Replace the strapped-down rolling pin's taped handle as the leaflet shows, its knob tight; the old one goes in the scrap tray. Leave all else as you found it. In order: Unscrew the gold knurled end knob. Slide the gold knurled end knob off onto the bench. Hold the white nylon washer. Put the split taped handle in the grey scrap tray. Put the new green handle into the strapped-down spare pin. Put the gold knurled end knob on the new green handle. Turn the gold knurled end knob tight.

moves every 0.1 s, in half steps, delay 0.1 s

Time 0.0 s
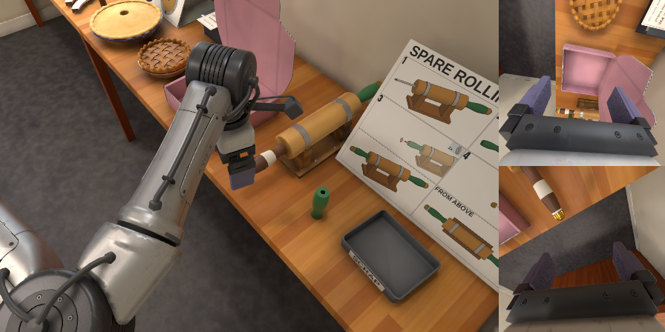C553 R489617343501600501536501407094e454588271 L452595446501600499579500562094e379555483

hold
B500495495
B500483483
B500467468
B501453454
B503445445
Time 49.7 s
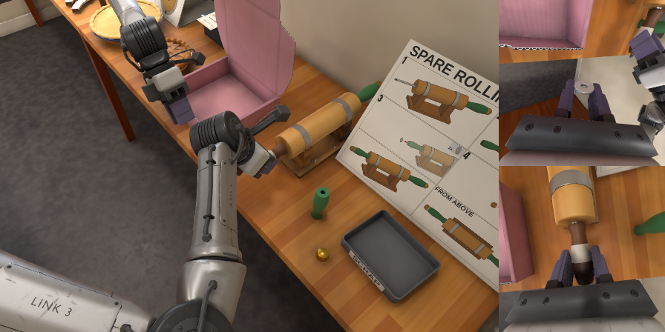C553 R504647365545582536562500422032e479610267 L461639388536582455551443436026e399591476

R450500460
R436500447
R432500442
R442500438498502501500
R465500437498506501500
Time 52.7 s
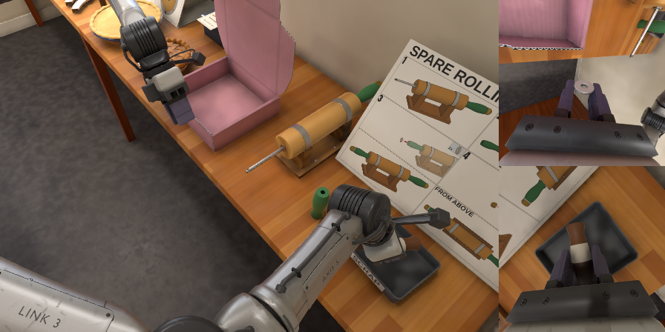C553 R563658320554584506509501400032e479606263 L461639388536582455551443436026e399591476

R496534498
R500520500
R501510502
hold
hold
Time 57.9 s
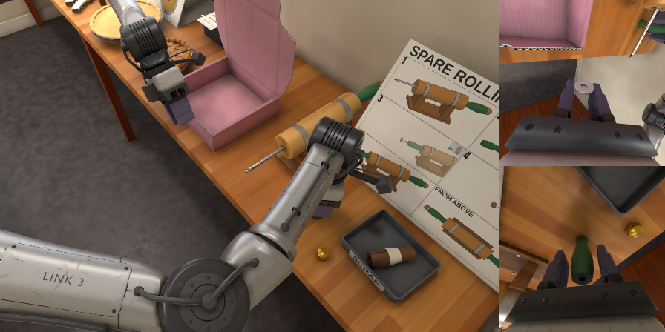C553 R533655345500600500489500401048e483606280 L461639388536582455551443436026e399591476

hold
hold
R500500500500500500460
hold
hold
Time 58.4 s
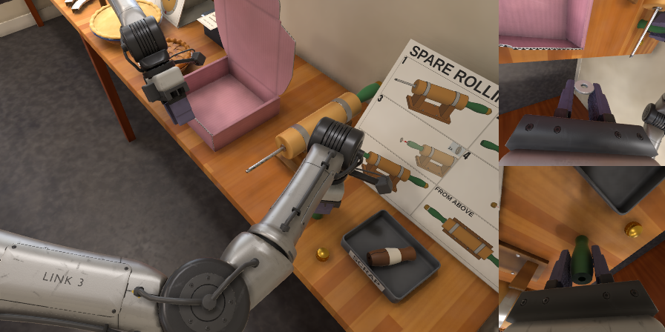C553 R533655345500600500489500401032e483606280 L461639388536582455551443436026e399591476

R500498500
R500492500
R500486500502500499500
R500480500507500493500e501488480
R498478501511500485500
R490484502517500478500
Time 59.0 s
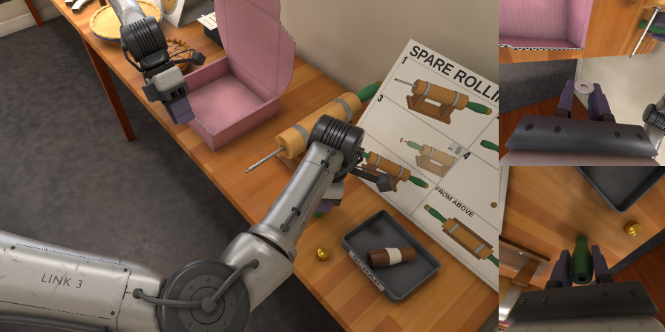C553 R533652345504600503489503401032e483605277 L461638388536582455551443436026e399591476

R478492503522500472500
R466496504524500471500
R460498502524500471500
R455502502524500471500
R450504501524500471500
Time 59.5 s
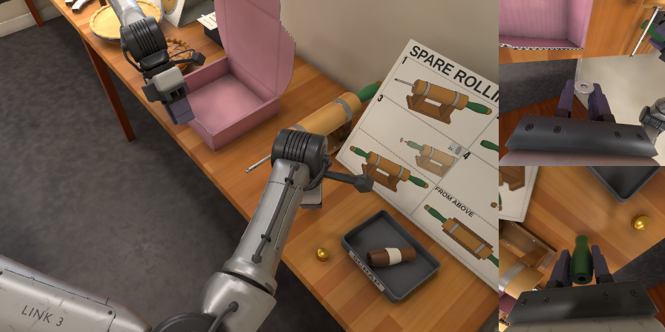C553 R525650346528594522492525403032e477609260 L461639388536582455551443436026e399591476

R444506500524500471500
R441504500524500471500
R440502501524500471500
R440500501523500469500
R438500499523500469500
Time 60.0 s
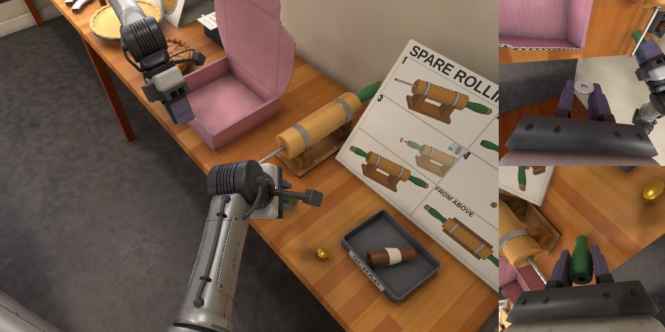C553 R510651346551576540501546411032e467615247 L461639388536582455551443436026e399591476

R437498501524500471500
R438496502524500471500
R441494503523500469500
R443492503524500468500
R446490504524500468500
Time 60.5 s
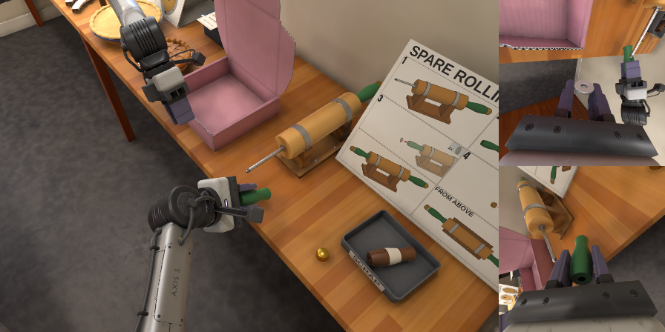C553 R494650346568551553516561422032e456624239 L461639388536582455551443436026e399591476

R452490505523500469500
R460490506523500469500
R467488506524500468500
R475490506524500471500
R486492505522500472500
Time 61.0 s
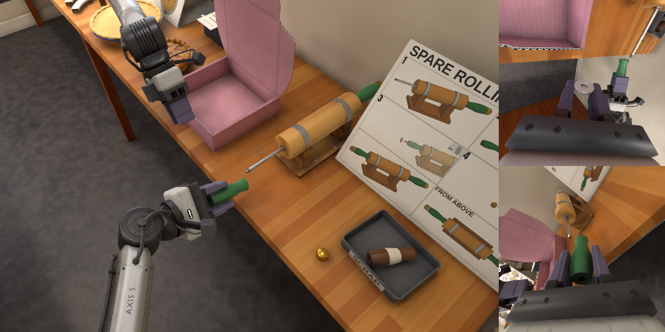C553 R483647347577518561533570437032e444635237 L461639388536582455551443436026e399591476

R495492506519500475500
R503496508513500484500
R507498507
hold
hold
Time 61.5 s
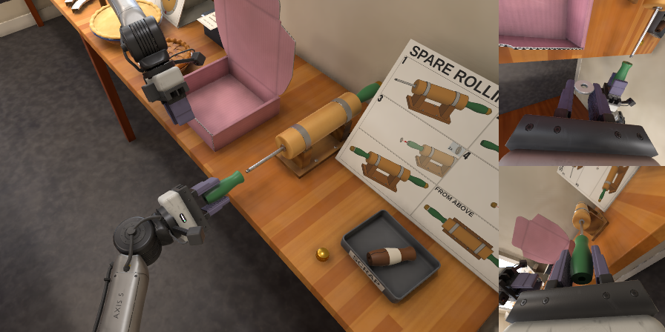C553 R483646349578500562543571445032e440639239 L461639388536582455551443436026e399591476

R500500500
hold
hold
R504500502
R506500505
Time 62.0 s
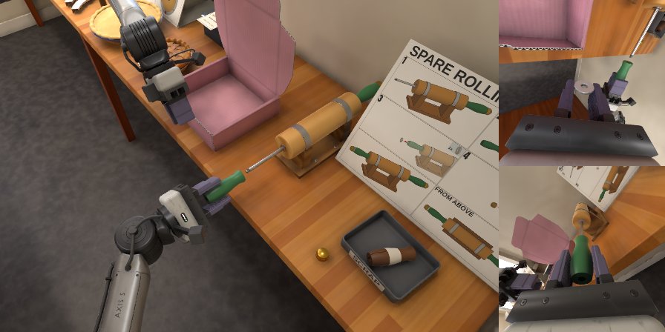C553 R483646349578500562543571445032e440639239 L461639388536582455551443436026e399591476

R509500509
R511500512
R514500512e514500512
R514500510
R510500508
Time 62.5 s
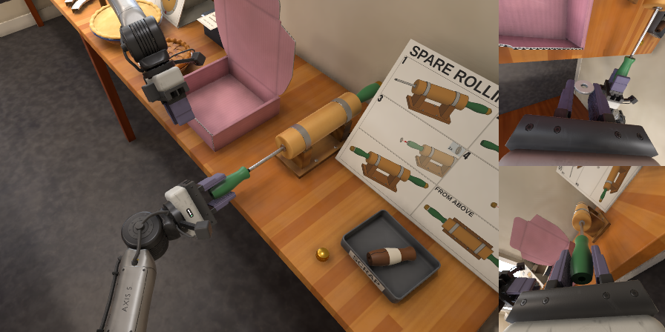C553 R486646351578500562543571445032e443640241 L461639388536582455551443436026e399591476

R505500504
hold
hold
hold
R512500506
R524500517
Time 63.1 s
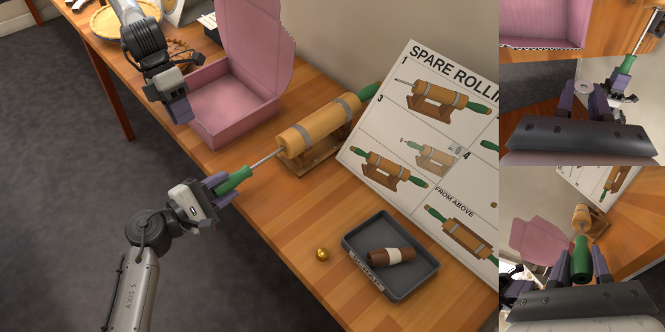C553 R487646352578500562543571445032e443640242 L461639388536582455551443436026e399591476

R540498533
R553498541
R559500546
R559500546
R548500537
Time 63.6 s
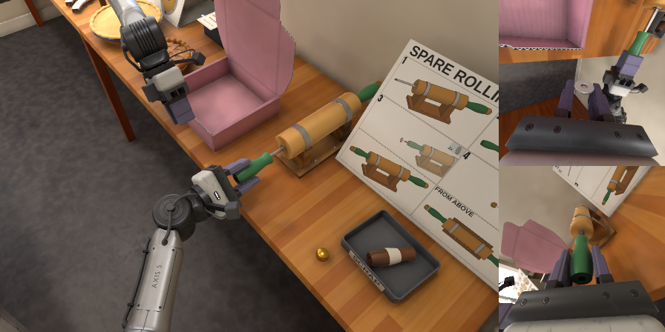C553 R500646363578500562543571445032e450642254 L461639388536582455551443436026e399591476

R534500527
R520500515
R510500508
hold
hold
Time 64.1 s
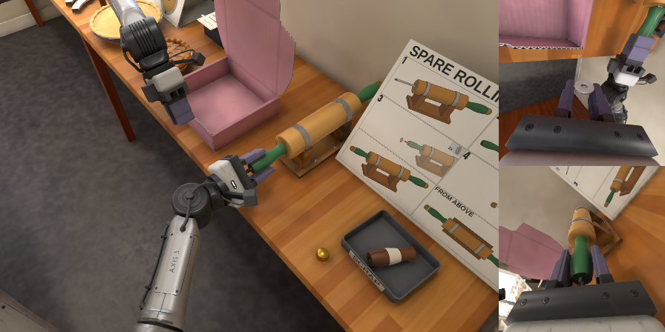C553 R505646366578500562543571445032e452642258 L461639388536582455551443436026e399591476

hold
R501498502
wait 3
R500500500
hold
hold
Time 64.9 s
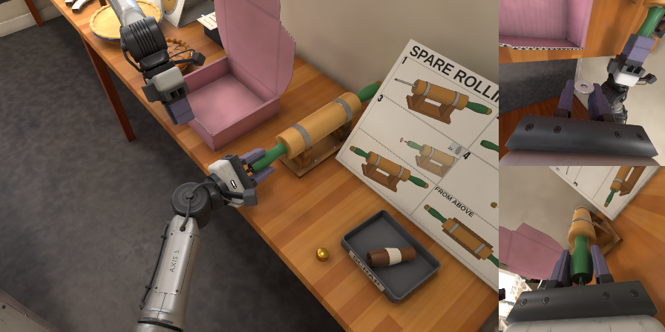C553 R505646367578500562543571445032e452642258 L461639388536582455551443436026e399591476

hold
R503500500500500500514
R504500502
hold
hold
hold
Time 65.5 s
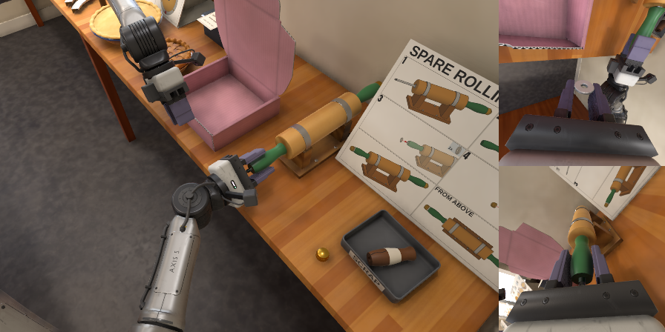C553 R505646367578500562543571445042e452643258 L461639388536582455551443436026e399591476

hold
hold
L500500497
R498496494 L509504489
R500490486498500501500 L520508473
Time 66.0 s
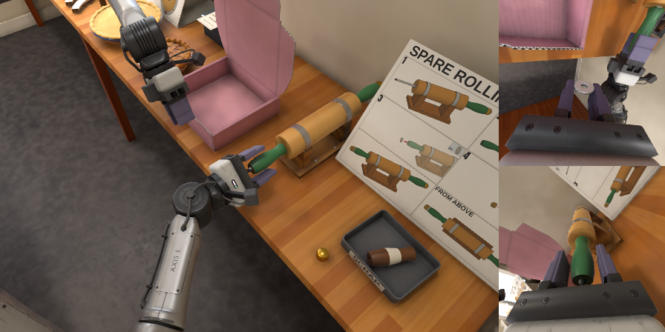C553 R505646367578500562543571445046e452642258 L462639387536582455551443436026e400591475

R504478470492500506500 L534516444
R513466459486498512500 L547520421
R529460450481498518500 L551520403
R541460447477498523500 L553516399
R547468445476498524500 L560518404e572514408
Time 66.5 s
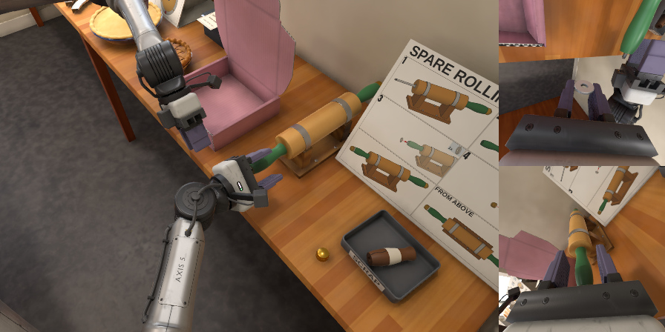C553 R510638356577517562536568436046e460627248 L473643367535582455551443436026e417597459

R548482444474498526500 L569520414
R547498445474498528500 L571520430499500498500
R544508444474496528500 L565518449
R539520448474496528500 L544512479
R534528451474498528500 L524504500
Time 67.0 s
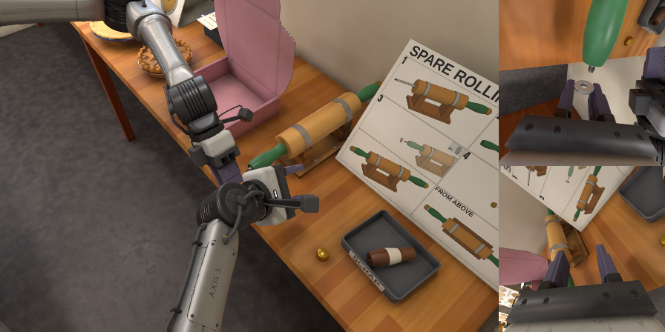C553 R523637342567549556522558422046e466607239 L489648351536582455551443436026e429599441

R528536456474498528500
R525538456474498528500
R522540455471498528500
R520540459471498528500 L500500500
R515538465472496527500
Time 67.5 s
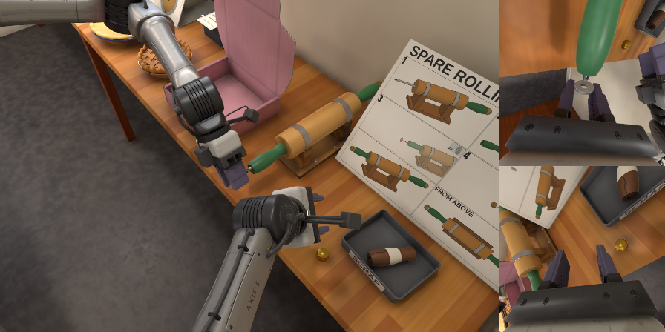C553 R529647330551576541512541410046e470598240 L490648352536582455551442436026e429599441

R513534469474496528500
R510530469474498528500
R508524473472498527500
R505518477472498527500
R503514480472498527500
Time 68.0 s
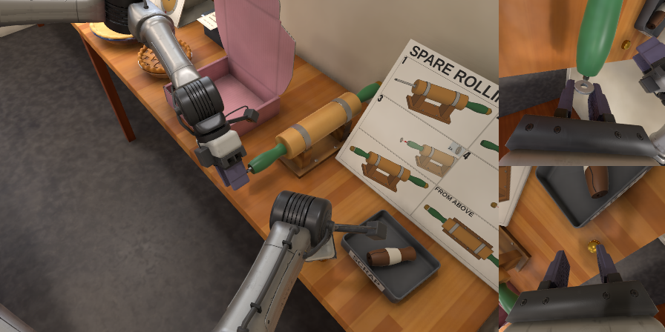C553 R532654323529593521507520402046e474596246 L490648352536582455551442436026e429599441

R501512484474498526500
R499512488476498524500
R498512494484498516500
R499512498493500507500
hold
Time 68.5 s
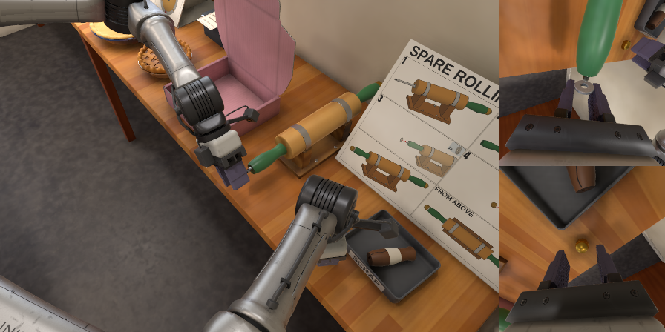C553 R532657321513599506506505400046e478596253 L490648353536582455551442436026e429599441

hold
hold
R503506500498500504500 L505500504
R504512502497500510500 L509500506
R503522505493500515500 L512500511
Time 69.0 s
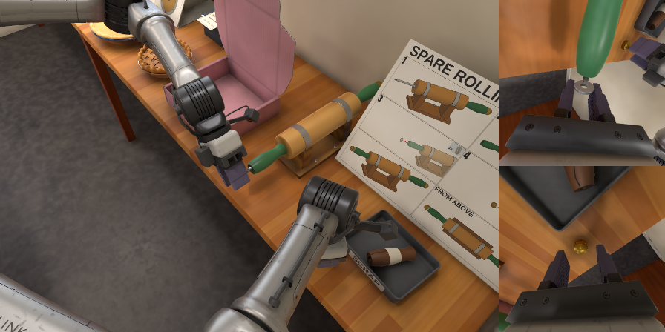C553 R532659320510599504506503400046e479596255 L491648353536582455551442436026e429599441

R503528505493500517500 L514500512
R502530503495498513500 L516500513
R503528500497500507500e505506518 L515500511
R502520499 L510500508
R502512499 L506500505
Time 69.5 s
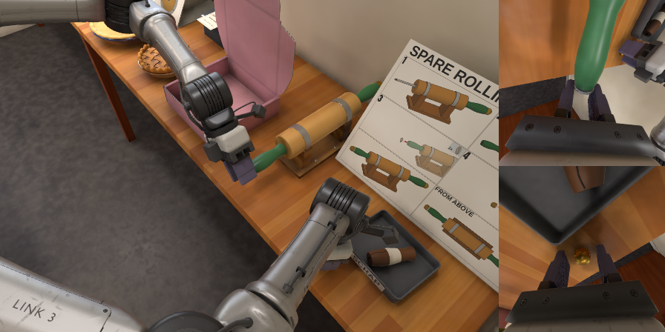C553 R533666321500600500506500400046e481599262 L495648356536582455551442436026e429599441

L504500502
hold
L504500502500498500497
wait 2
L504500502500500500497
hold
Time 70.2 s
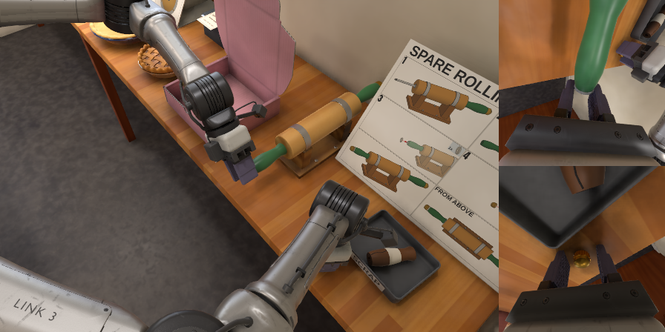C553 R533667321501600500506500400046e480599262 L495648356536582455551442436026e429599441

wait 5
R503500500
hold
hold
hold
L501500502
hold
hold
hold
L500500500
hold
hold
hold
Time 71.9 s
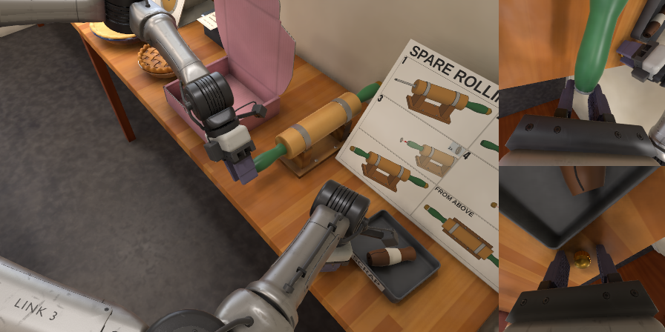C553 R533667321501600500506500400046e481599262 L495648356536582455551442436026e429599441

R500500500500500500460 L501500502500500500516
R500500500500500500460 L504500502
R500500500500500500460
R501498502500500500460
R503498500500500500466
L500500500500502500500
hold
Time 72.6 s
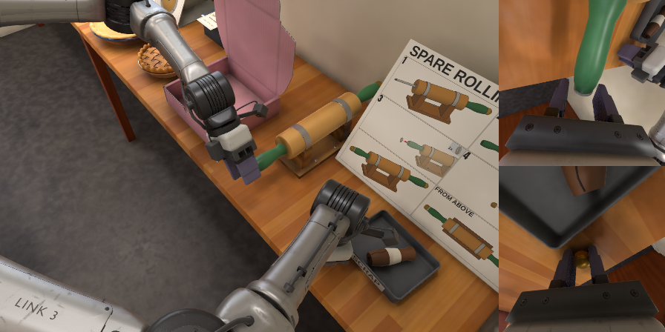C553 R533666321501600500506500400024e481599262 L495648356536582455551442436042e429599441

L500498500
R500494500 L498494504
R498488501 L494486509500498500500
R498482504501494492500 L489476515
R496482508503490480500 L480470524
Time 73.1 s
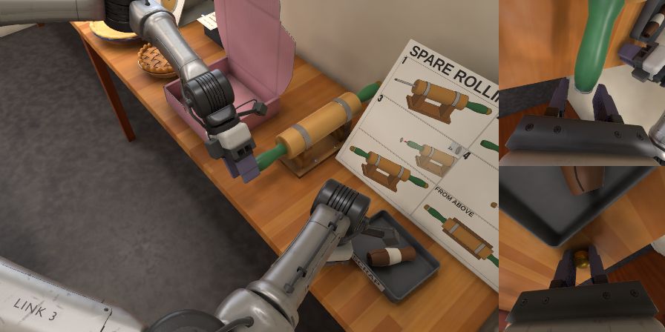C553 R533665321501600500506500400024e480598261 L494646357536582455551442436042e428598443

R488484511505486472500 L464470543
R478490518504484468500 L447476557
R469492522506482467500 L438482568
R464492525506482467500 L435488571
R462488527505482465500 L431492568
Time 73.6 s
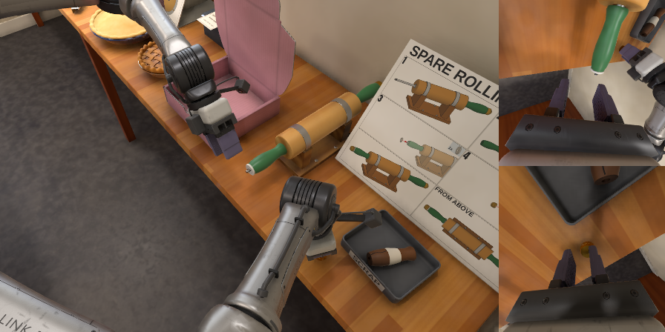C553 R528661325527596506520501402018e477597252 L482640371536582455551442436042e417594460

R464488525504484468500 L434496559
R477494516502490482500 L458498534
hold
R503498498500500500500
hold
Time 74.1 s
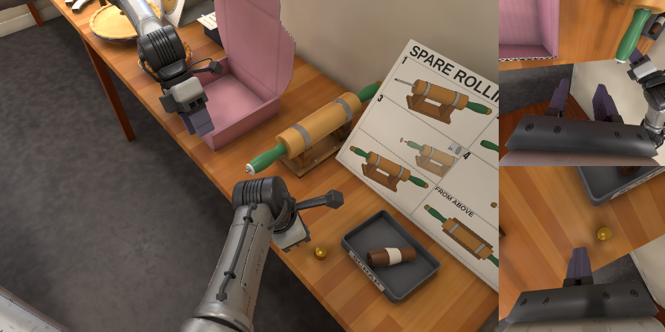C553 R522660329543589512529498404000e475598249 L472639380536582455551442436042e409594468

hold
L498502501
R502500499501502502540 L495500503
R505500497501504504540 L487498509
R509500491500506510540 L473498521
